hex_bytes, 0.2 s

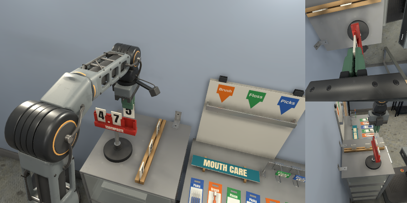R -67 523 604, 0 100 0, -28 0 -96, 3. Camera 805, 2 64 77, 100 -3 0

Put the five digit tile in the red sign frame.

7F780C83A800800800FFF
